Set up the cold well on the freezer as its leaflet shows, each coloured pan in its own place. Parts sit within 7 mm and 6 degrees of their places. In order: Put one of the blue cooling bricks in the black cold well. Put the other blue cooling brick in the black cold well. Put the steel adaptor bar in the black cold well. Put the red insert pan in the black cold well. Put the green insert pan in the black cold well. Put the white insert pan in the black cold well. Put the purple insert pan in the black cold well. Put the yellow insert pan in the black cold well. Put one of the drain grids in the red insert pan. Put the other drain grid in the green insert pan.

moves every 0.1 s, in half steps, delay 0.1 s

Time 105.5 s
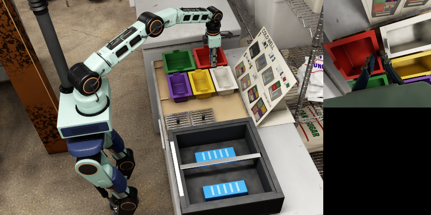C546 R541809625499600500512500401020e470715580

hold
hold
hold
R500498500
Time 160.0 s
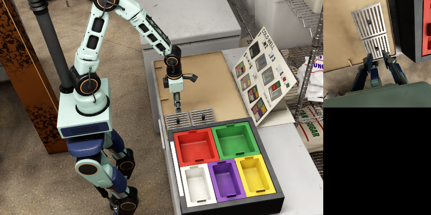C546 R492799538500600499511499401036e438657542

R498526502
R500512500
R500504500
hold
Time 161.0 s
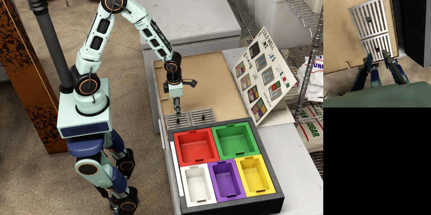C546 R491806538500600500511500401036e444661543

R498560498500498500500
R498560498
R500548500
R500532500
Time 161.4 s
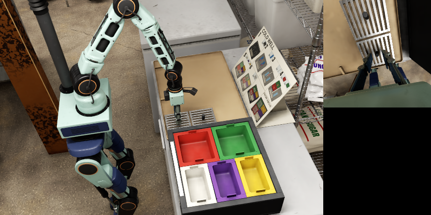C546 R491818538499600500512500401036e454667544

R500516500
R500506500
R500504500500500498464
hold
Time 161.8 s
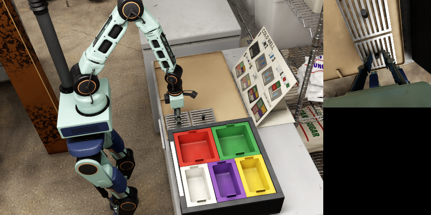C546 R491821538500600500512500401035e458670543

R500500500500500500500
hold
hold
hold
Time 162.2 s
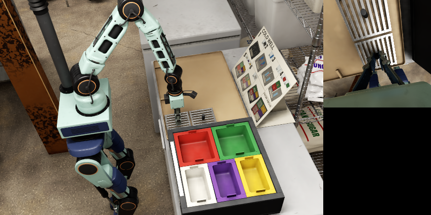C546 R491822538500600500512500401013e458670543

R500498500
R500488500
R498474500
R498452500e459472511
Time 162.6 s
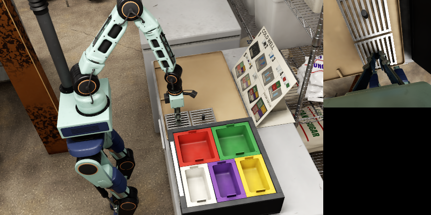C546 R491820538500600500512500401012e457669543

R500430500
R500408498
R502394494
R506394475
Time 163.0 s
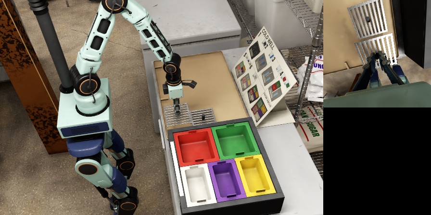C546 R491803538501600500512500401012e444661544

R513406455
R521432426
R527456406
R534478389
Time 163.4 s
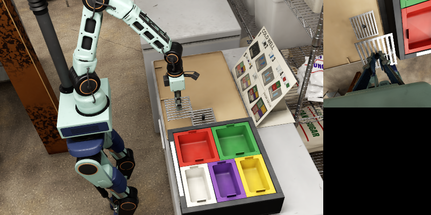C546 R495785526501600500512500401012e431654537

R534494387
R536500385
R534502387
R530504393
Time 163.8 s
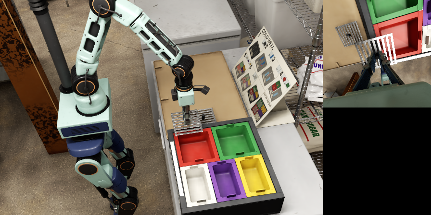C546 R502784501500600501512501401012e439656531

R529506400
R522510424e541524479
R516514447
R508512473
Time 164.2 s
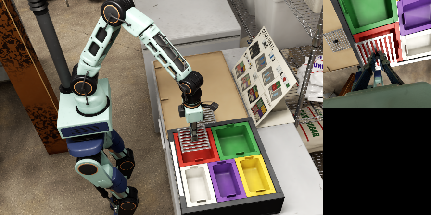C546 R508785482500600501512501401012e449662524

R503510492
hold
R500504500
hold
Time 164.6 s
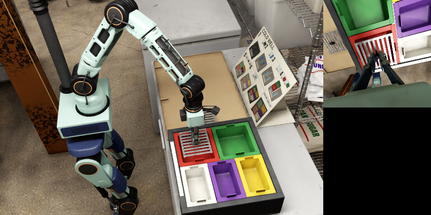C546 R509787480500600500512500401012e452664522

hold
hold
R500508502
R500520502
R502540502500502502500
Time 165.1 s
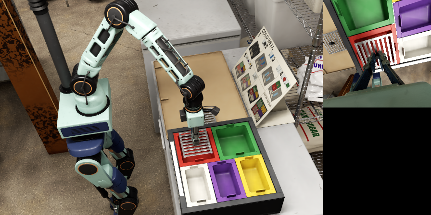C546 R509788480500600500512500401012e453664522

R504556502
R504562502498500500500
R500556502
R498544500
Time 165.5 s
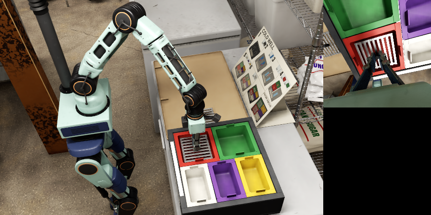C546 R509799481499600500512500401012e459669521

R500536500
R500522500
R500512500
R500504500
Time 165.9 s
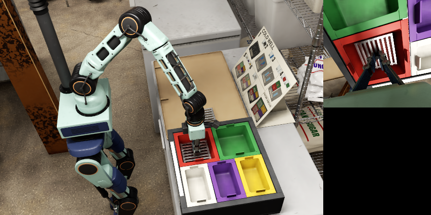C546 R509807481500600500512500401012e463673519

R500502500
R500502500
hold
hold
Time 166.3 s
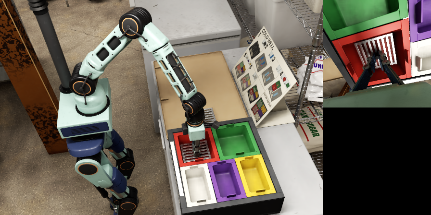C546 R509808481500600500512500401012e463673519

R500502500500500500517
hold
hold
hold
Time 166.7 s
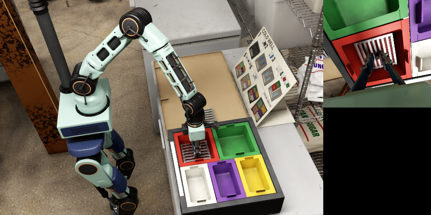C546 R509808480500600500512500401029e463673519

hold
hold
R500494500
R500484500
R500466502
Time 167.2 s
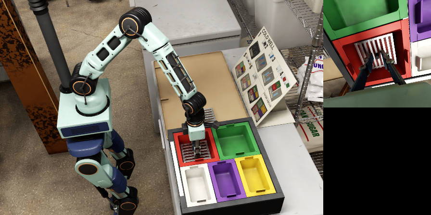C546 R509807481500600500512500401029e463673519

R500444502
R501430512
R506426530500502500500
R512440557500502500506
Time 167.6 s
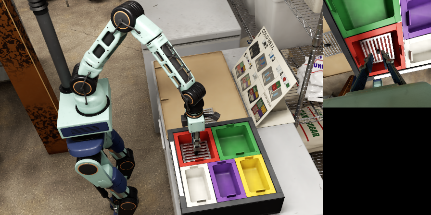C546 R509795482500600500512500401029e457667521

R518466583
R524486603
R524496611e494500553
R525500615
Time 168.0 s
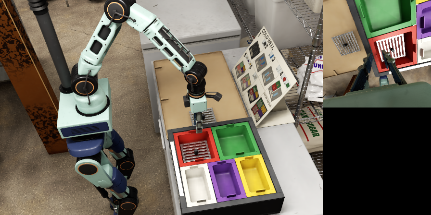C546 R513788501500600500511500401035e451663530

R525500617
R525506615
R524514611
R522532603
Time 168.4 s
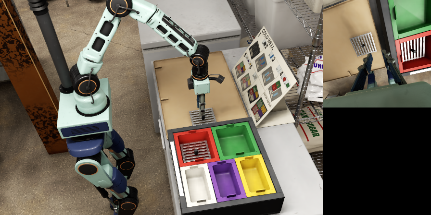C546 R518789526500600499511499401035e450664541

R518550581
R512560555
R506554526
R501542508
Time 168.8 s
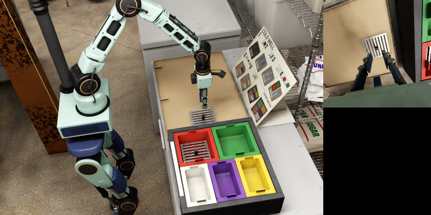C546 R522799542499600499511499401035e455670549

R500524500
R500512498
R500504500
hold
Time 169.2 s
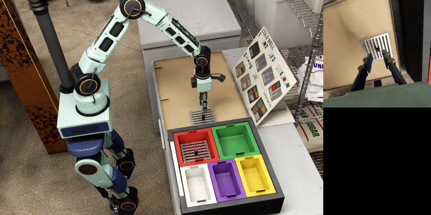C546 R522804542500600500511500401035e459673550

hold
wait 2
R500512498
R500526498500498500500
R498546498e523524506
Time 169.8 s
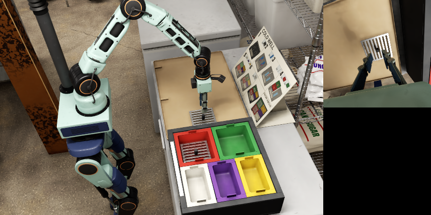C546 R522806542500600500511500401035e459673550

R498560498e531530506
R500560498e530532502
R500550498e526528500
R500534500e516518499
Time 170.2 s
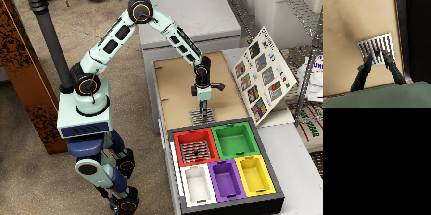C546 R521818542500600500512500401035e465679551

R500518500e508508499
Re504504500
R500502500500498500464
hold
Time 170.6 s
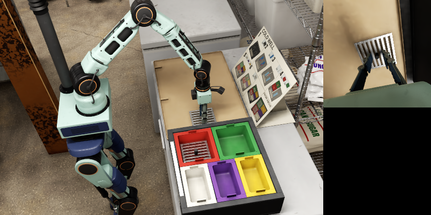C546 R521822542500600500512500401035e468682551

hold
hold
hold
hold
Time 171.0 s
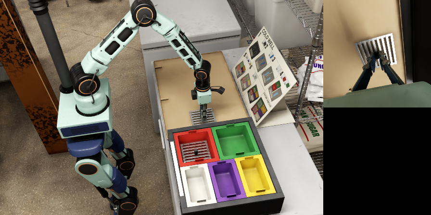C546 R521822542500600500513500401013e468682551

R500498500
R500488500
R500474500
R498450500
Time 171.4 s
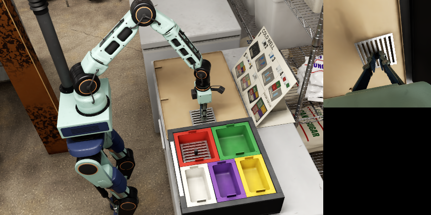C546 R521820542500600500513500401012e467682551

R498428500
R502404498
R503390492
R512392475
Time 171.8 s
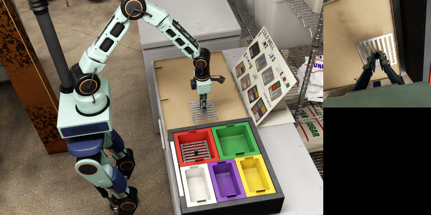C546 R521803541500600500513500401012e459673550

R523406452e474474478
R535434427e500494472
R545460406e523510464
R552482394500502500500e541522459
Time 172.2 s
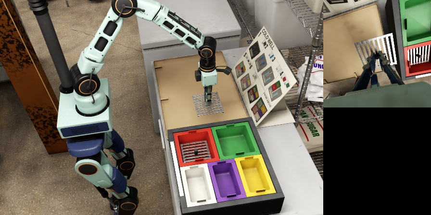C546 R527785530500600500513500401012e454667545

R554494390
R552500392
R554502392
R550504396
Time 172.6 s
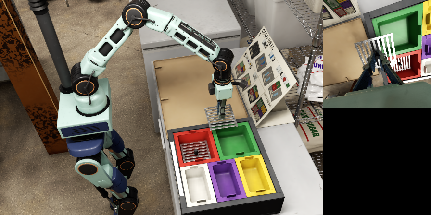C546 R539784506499600500512500401012e464673535

R547506404
R537510425
R524514448
R514514473
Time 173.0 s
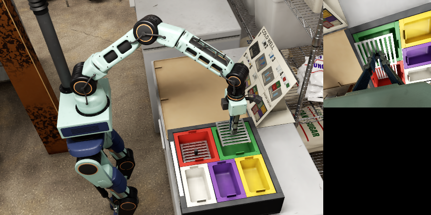C546 R548786488499600501512501401012e473683523

R505510490
hold
R500502500
hold
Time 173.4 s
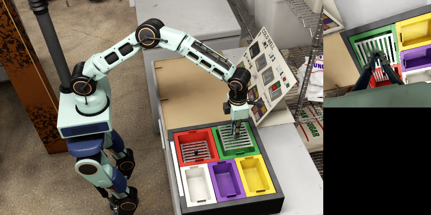C546 R549788485500600500512500401012e475686521

hold
hold
R500508502
R500520502
R502540502
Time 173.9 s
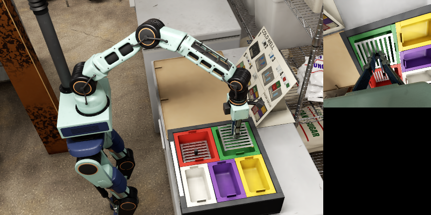C546 R549788485500600500512500401012e475686521

R502554502500498500500
R502562502
R502558502e518528503
R500546500
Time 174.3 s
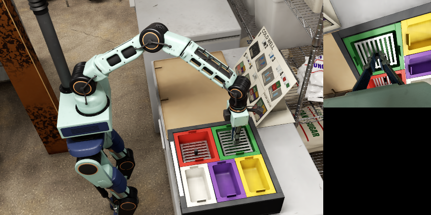C546 R550799486500600500513500401012e478691520

R500534500
R500522500
R500510500
R500504500
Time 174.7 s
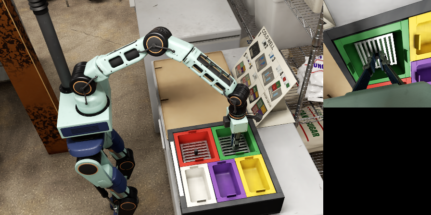C546 R550808486500600500513500401012e481695521

R500502500
hold
hold
R500500500500500500517
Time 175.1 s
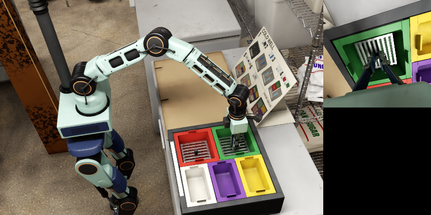C546 R550808486500600500513500401012e481695521

hold
hold
hold
hold
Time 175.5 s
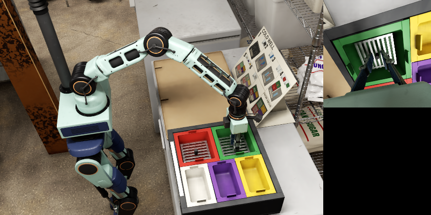C546 R550808486500600500513500401029e481695521

hold
R500494500
R500484500
R500462500
R498436500
R494412500
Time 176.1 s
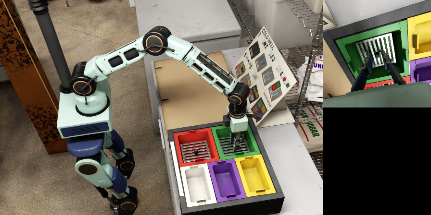C546 R550804486500600500513500401029e480693521

R484398503
R462398505500500500540
R430418507500500500540
R404440509500500502540e426422524
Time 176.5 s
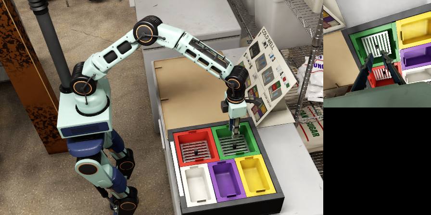C546 R546784486501600500513500401031e471681522

R389460512502502502540e417426522
R381472513500502502540
R376476511500500502540
R379478513500500504540
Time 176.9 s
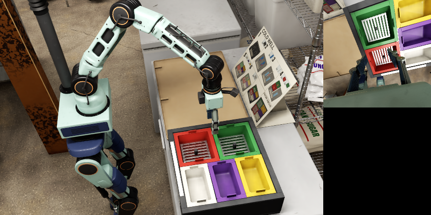C546 R523773488501600500512500401080e453664527

R385478513500500504540
R399480512500500502529
R418484508
R446492504
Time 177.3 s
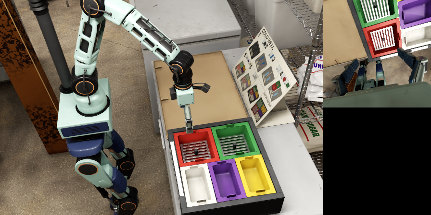C546 R499768491502600500512500401136e430653526

R470496502
R486498501
R494500500
R498500500
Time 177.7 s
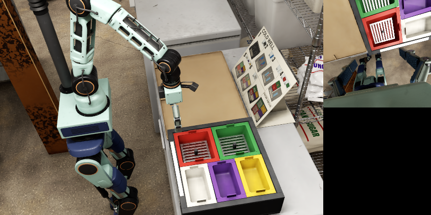C546 R490767492501600500512500401138e422651525

hold
hold
hold
hold
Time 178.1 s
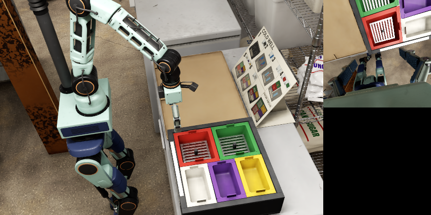C546 R490767492500600500512500401138e422651525

hold
hold
hold
hold
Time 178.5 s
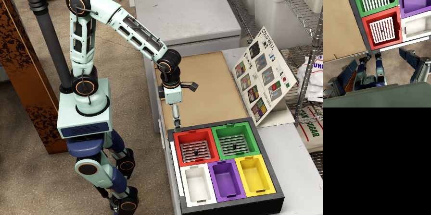C546 R490767492500600500512500401138e422651525

done
